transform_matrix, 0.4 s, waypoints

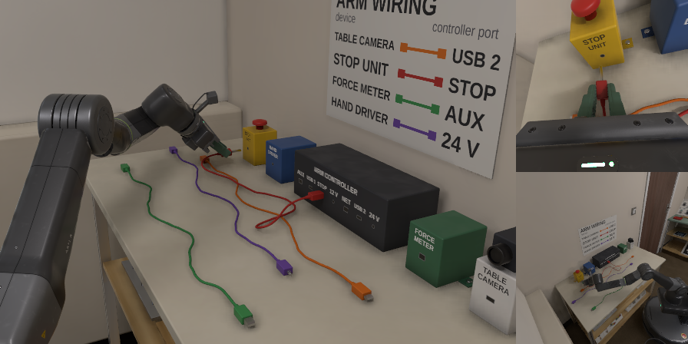R 901 103 45, 68 -32 -66, -60 -76 -25, 17. Base. Camera -271 -520 473, 86 38 -35, 41 -91 0
matrix: 0.420 -0.602 0.679 0.901 -0.567 -0.758 -0.322 0.103 0.709 -0.250 -0.660 0.045; gripper: 0.017
base: 0.000 0.000 0.000

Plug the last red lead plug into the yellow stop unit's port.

matrix: 0.413 -0.609 0.677 0.902 -0.574 -0.751 -0.326 0.101 0.707 -0.254 -0.660 0.046; gripper: 0.000
